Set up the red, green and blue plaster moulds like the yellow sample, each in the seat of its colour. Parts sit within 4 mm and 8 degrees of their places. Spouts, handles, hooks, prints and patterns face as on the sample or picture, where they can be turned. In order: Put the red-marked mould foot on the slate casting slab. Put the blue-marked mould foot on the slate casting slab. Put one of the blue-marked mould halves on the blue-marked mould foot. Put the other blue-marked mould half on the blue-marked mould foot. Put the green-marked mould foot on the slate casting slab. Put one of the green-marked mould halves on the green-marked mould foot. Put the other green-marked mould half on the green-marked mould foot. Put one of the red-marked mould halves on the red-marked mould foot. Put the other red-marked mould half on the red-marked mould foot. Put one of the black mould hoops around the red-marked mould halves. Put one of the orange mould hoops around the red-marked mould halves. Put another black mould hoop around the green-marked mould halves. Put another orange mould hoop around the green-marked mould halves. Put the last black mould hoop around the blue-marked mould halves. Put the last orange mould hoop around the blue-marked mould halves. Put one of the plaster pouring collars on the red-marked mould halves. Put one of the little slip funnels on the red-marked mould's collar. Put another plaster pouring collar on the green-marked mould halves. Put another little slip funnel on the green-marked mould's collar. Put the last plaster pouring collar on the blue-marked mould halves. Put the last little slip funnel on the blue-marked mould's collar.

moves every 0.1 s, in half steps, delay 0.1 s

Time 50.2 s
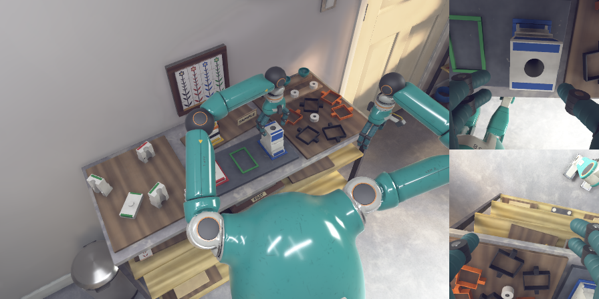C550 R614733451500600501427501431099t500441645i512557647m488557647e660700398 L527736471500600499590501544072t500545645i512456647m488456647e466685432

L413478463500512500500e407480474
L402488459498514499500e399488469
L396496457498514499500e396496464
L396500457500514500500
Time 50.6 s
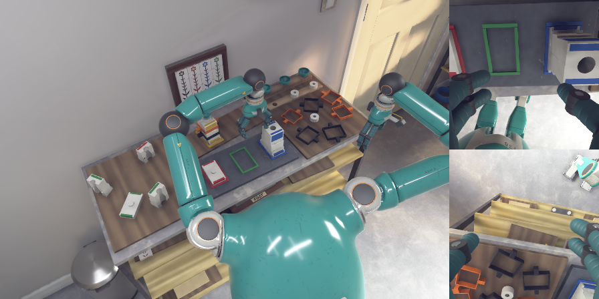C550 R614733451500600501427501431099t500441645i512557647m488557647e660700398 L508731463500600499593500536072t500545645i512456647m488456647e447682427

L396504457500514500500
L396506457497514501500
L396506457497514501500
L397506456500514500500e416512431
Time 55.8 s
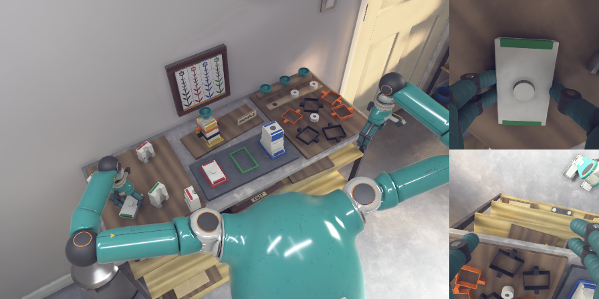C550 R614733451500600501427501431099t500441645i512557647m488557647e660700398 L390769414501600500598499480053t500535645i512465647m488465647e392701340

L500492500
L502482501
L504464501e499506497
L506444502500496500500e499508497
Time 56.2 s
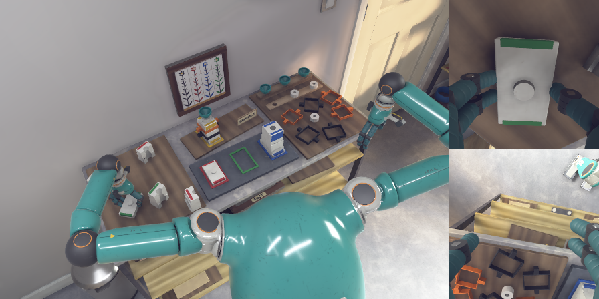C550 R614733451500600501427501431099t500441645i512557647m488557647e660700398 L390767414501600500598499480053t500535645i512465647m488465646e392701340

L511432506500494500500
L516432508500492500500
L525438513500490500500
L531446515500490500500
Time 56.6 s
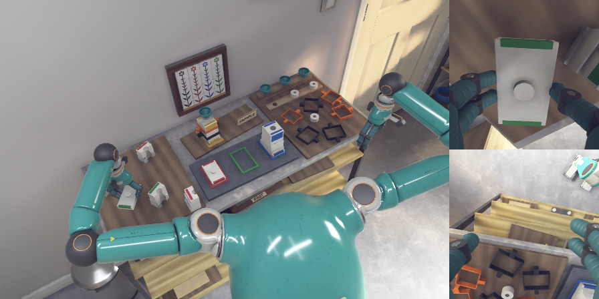C550 R614733451500600501427501431099t500441645i512557647m488557647e660701398 L393753415500600500599500484053t500535645i512465647m488465646e392701340

L540452518500490500500
L548460521500490500500
L557468524498490499500
L564476529498490499500
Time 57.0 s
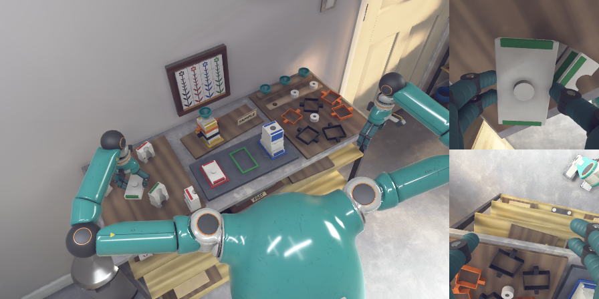C550 R614733451500600501427501431099t500441645i512557647m488557647e660701398 L404743420500600500600500493053t500535645i512465647m488465646e391700348

L571484533500488500500
L577490535500488500500
L585498536501486498500
L592506539501484498500
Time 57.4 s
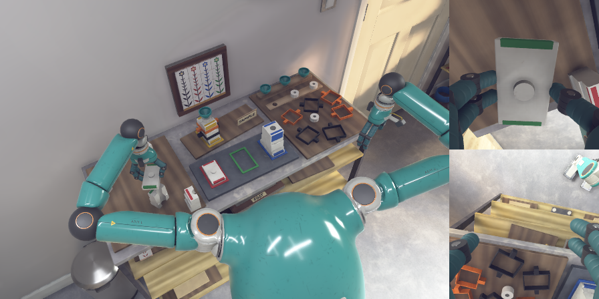C550 R614733451500600501427501431099t500441645i512557647m488557647e660701398 L418740426500600500600500501053t500535645i512465647m488465646e391698356

L597510542500484500500e511482578
L597512542500484500500e517482584
L597512542502484501500e523484586
L597514542501484498500e530488591
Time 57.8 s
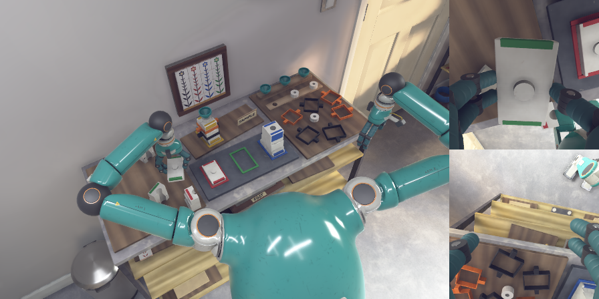C550 R614733451500600501427501431099t500441645i512557647m488557647e660700398 L438743435500600500599500513053t500535645i512465647m488465646e393695373

L597512544501484498500e536488591
L597512542501484498500e546488592
L597514542500484500500e551490590
L597514542500484500500e557490586
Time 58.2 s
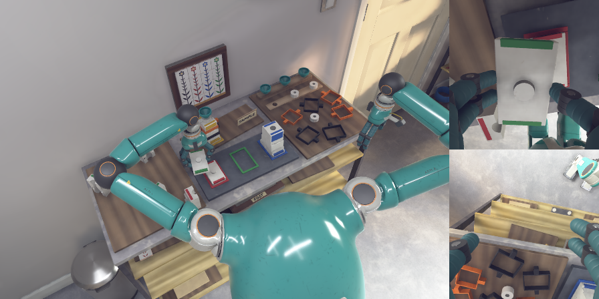C550 R614733451500600501427501431099t500441645i512557647m488557647e660700398 L459746444500600500597500524053t500535645i512465647m488465646e401692393

L597516542500484500500
L596518542502484501500
L594522541503486499500
L589526537501486498500
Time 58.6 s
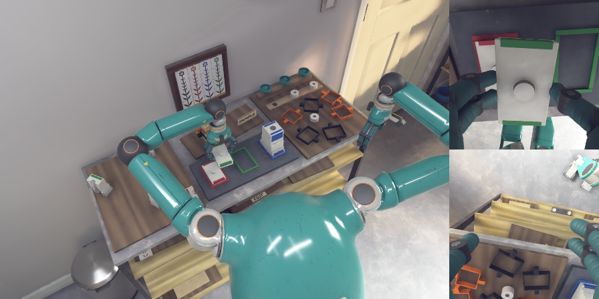C550 R614733451500600501427501431099t500441645i512557647m488557647e660700398 L480750453500600500593500536053t500535645i512465647m488465646e415691412

L577532533501486498500e564506552
L564538529502488501500
L546540520502492501500
L528544512
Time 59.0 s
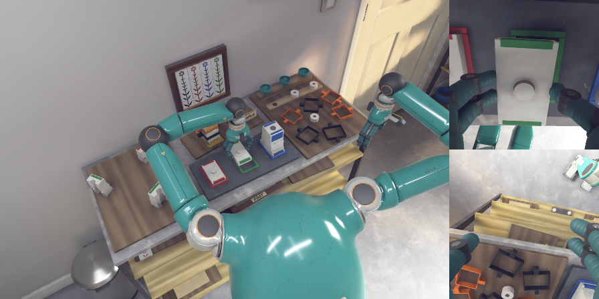C550 R614733451500600501427501431099t500441645i512557647m488557647e660700398 L496757460500600500590500544053t500535645i512465647m488465646e429693424

L513540506
L504528501
L503516499
L501506498
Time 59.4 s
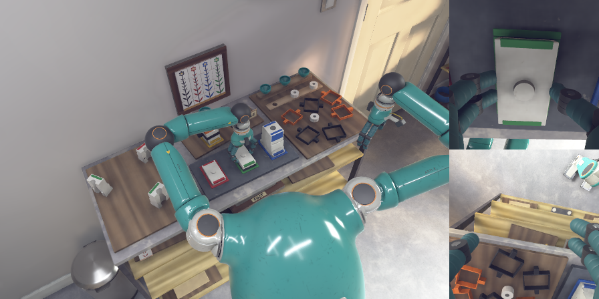C550 R614733451500600501427501431099t500441645i512557647m488557647e660700398 L499765461500600500589500545053t500535645i512465647m488465646e432697427

hold
hold
hold
L499502502
L499506502498500499500
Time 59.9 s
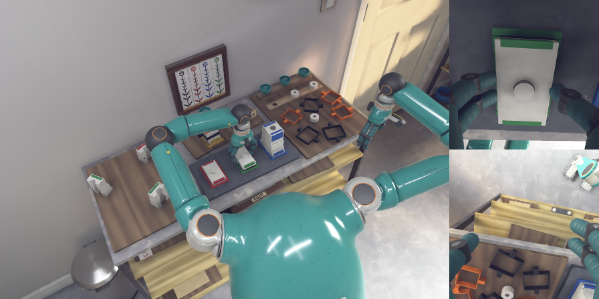C550 R614733451500600501427501431099t500441645i512557647m488557647e660700398 L499765461500600500589500545053t500535645i512465647m488465646e432697427

L500508500
L500506500
L500506500
L500508500
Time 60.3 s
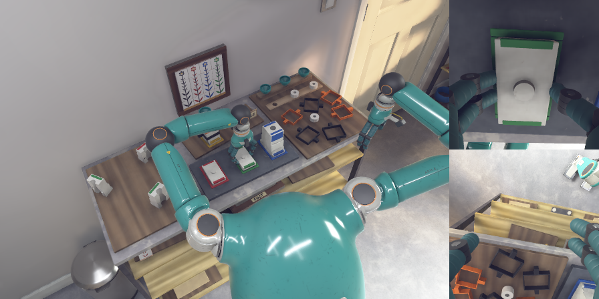C550 R614733451500600501427501431099t500441645i512557647m488557647e660700398 L499767461501600499589500545053t500535645i512465647m488465646e432698428

L501506498
L500504500
L500502500
L500502500
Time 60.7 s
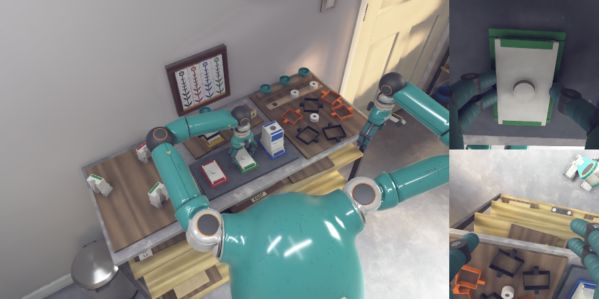C550 R614733451500600501427501431099t500441645i512557647m488557647e660700398 L499768461500600499589500545053t500535645i512465647m488465646e432699428

L500502500
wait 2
Lt500488498i500509499m500509499
Lt500499500i500500501m500500501
Lt500501500i500498500m500498500
Lt500502500i500497500m500497500
Lt500503500i500496500m500496500
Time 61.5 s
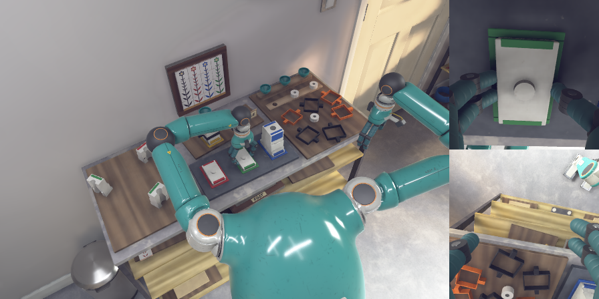C550 R614733451500600501427501431099t500441645i512557647m488557647e660700398 L499768461500600499589500545056t500537645i512464647m488464647e432699428

Lt500508500i500492500m500492500
Lt500508500i500490500m500490500
Lt500505500i500491500m500492500
L500500500i500497500m500498500
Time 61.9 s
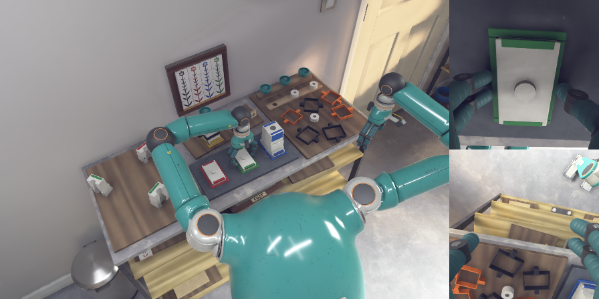C550 R614733451500600501427501431099t500441645i512557647m488557647e660700398 L499768461500600499589500545071t500545646i512456647m488456647e432699428

hold
L498488499i500501500
L494468498i500501500
L478458497500494500500i500501500
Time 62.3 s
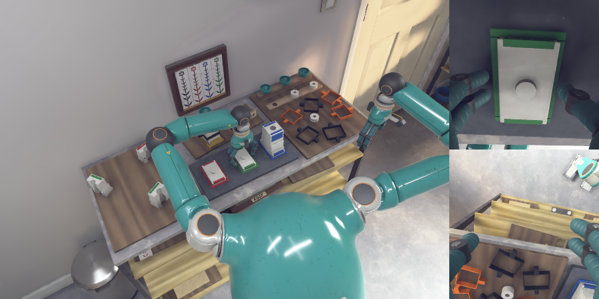C550 R614733451500600501427501431099t500441645i512557647m488557647e660700398 L498767461501600499589500545073t500545646i512455647m488455647e432699428

L455458491500484500500
L434464488500474500500e451476459
L424472486500466500500e445476451
L421478485500462500500
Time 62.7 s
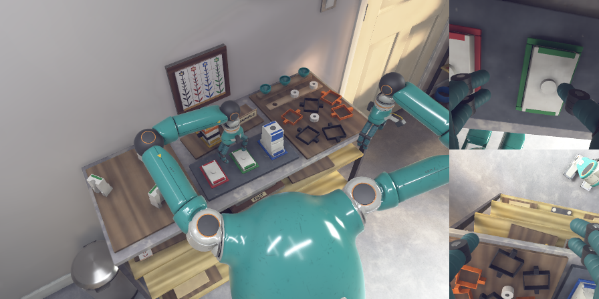C550 R614733451500600501427501431099t500441645i512557647m488557647e660700398 L488758459501600500582500557073t500545646i512455647m488455647e425694422

L419482482499462502500
L417484482499462502500
L419486484500462500500
L419488484500460500500
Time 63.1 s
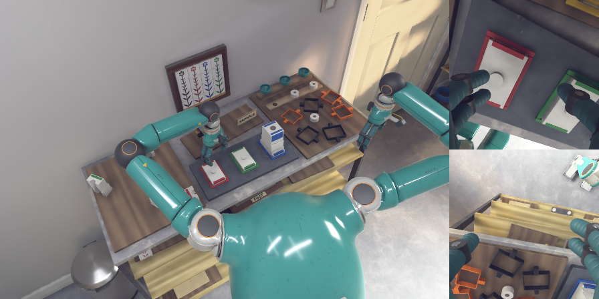C550 R614733451500600501427501431099t500441645i512557647m488557647e660700398 L470754455501600500563499578073t500545646i512455647m488455647e413692410

L417488484498460499500
L417488484497462501500
L419488484499462502500e467496442
L419488484500462500500
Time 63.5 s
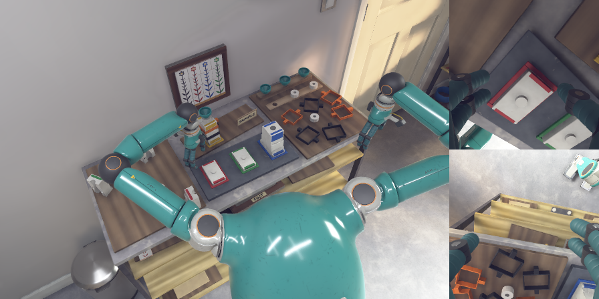C550 R614733451500600501427501431099t500441645i512557647m488557647e660700398 L452752452501600500537500593073t500545646i512455647m488455647e403693398

L419488482500462500500
L417490482499462502500
L417490484499460502500
L417490484500460500500
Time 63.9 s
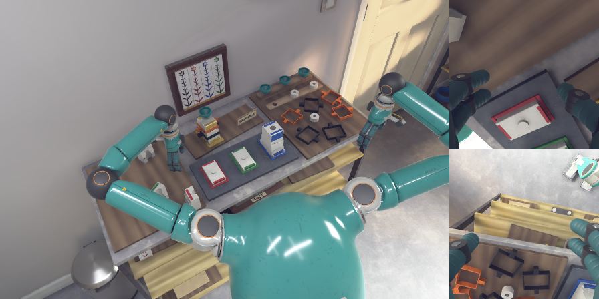C550 R614733451500600501427501431099t500441645i512557647m488557647e660700398 L435749449501600500509500600073t500545646i512455647m488455647e397694385

L419490484500462500500
L419488484499462502500
L419488484499462502500
L419488484499462502500
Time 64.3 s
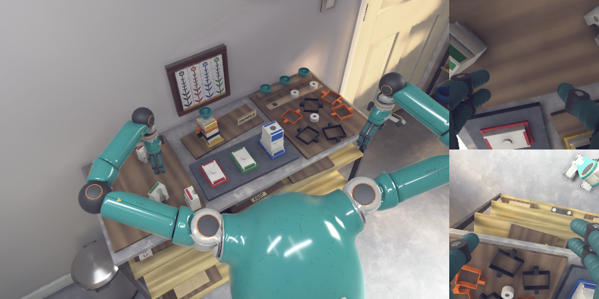C550 R614733451500600501427501431099t500441645i512557647m488557647e660700398 L417747445501600500480500598073t500545646i512455647m488455647e393696375

L419488484500462500500
L417490484500460500500
L417490482499460502500
L419488482499462502500
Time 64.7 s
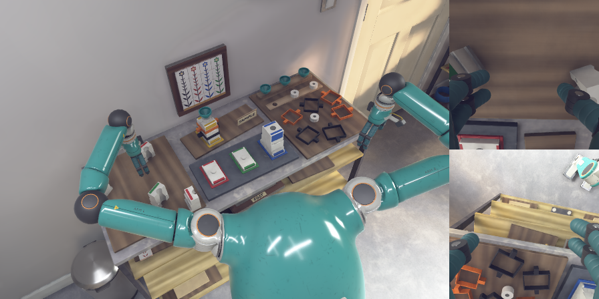C550 R614733451500600501427501431099t500441645i512557647m488557647e660700398 L399745442501600500452500588073t500545646i512455647m488455647e392697368

L419490482499462502500
L419492484500462500500
L419492484500462500500
L417494484499462502500
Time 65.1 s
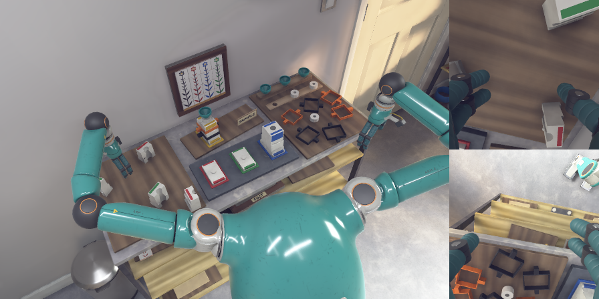C550 R614733451500600501427501431099t500441645i512557647m488557647e660700398 L382742438501600500429500571073t500545646i512455647m488455647e391698365

L417498484499460502500
L421502485501464503500
L425510484501470503500e501496509
L441518488499480502500
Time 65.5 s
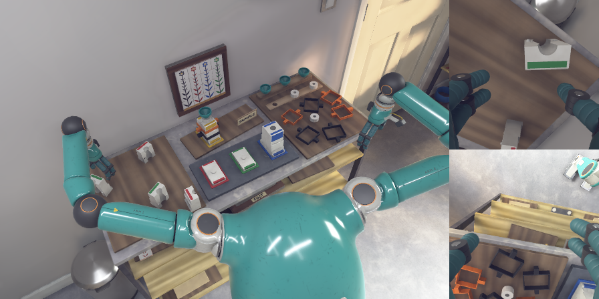C550 R614733451500600501427501431099t500441645i512557647m488557647e660700398 L364742435500600501413500549073t500545646i512455647m488455647e391699366

L462526493
L482526496
L494512498
hold
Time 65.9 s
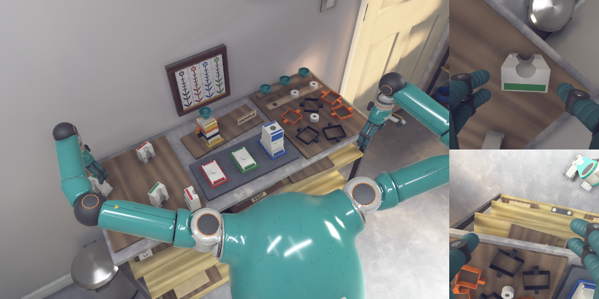C550 R614733451500600501427501431099t500441645i512557647m488557647e660700398 L357747433500600500410500543073t500545646i512455647m488455647e391699367

L500500500
hold
L500508500
L500518500500498500500
L499526502
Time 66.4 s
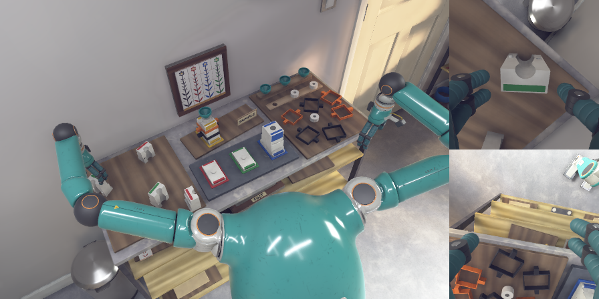C550 R614733451500600501427501431099t500441645i512557647m488557647e660700398 L357748433500600500410500544073t500545646i512455647m488455647e391699367

L499528502
L499526502503500499500
L500520500
L501512498500500500500
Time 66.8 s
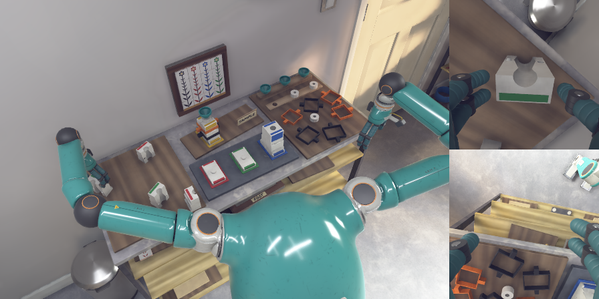C550 R614733451500600501427501431099t500441645i512557647m488557647e660700398 L357754434500600501410500543073t500545646i512455647m488455647e390700366

hold
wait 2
Lt500495500i500505500m500505500
hold
Lt500495500i500505500
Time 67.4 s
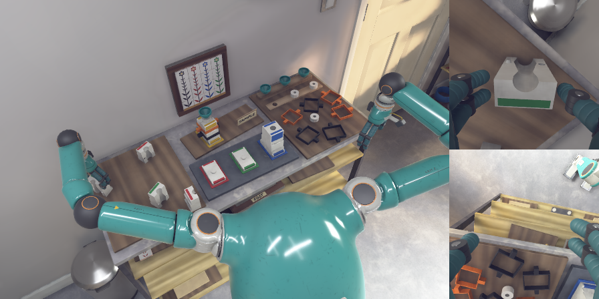C550 R614733451500600501427501431099t500441645i512557647m488557647e660700398 L357755434500600501410500543071t500545646i512456647m488456647e390700366

Lt500495500i500505500m500505500
Lt500495500i500505500m500505500
Lt500495500i500505500m500505500
Lt500499500i500505500m500505500
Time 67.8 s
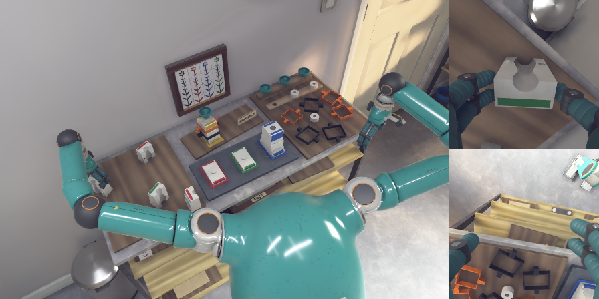C550 R614733451500600501427501431099t500441645i512557647m488557647e660700398 L357755434500600501410500543058t500538646i512463647m488463647e390700366

Lt500501500i500505500m500505500
Lt500494499i500504499m500504499
Lt500480495i500512497m500513497
Lt500468491i500520495m500521495
Lt500467489i500523494m500523494
Lt500467489i500525494m500525494
hold
L502492501
L504482501
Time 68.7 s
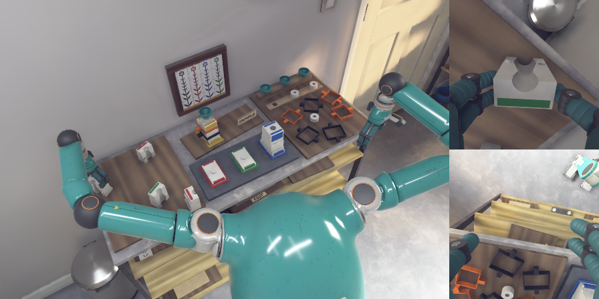C550 R614733451500600501427501431099t500441645i512557647m488557647e660700398 L357755434500600501410500543052t500535645i512466646m488466646e390700366

L516470503500504500500
L538464507500510500500
L557464512500520500500
L572470512500530500500
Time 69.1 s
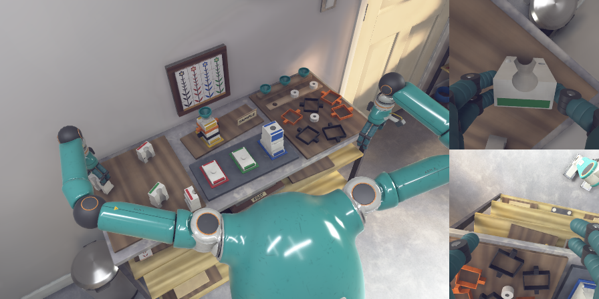C550 R614733451500600501427501431099t500441645i512557647m488557647e660700398 L360750434500600501411500546052t500535645i512466646m488465647e391699366

L580478513500536500500
L582482514501538498500
L582486514501540498500
L584488514500540500500
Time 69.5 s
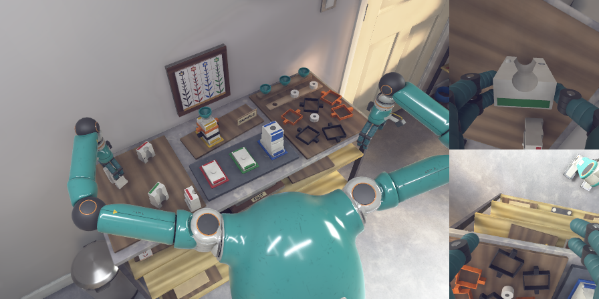C550 R614733451500600501427501431099t500441645i512557647m488557647e660700398 L377745437500600501425500566052t500535645i512466646m488465647e391698364

L584490514500538500500
L584492514499538497500
L581492516499538497500
L583492516500540500500e507486522
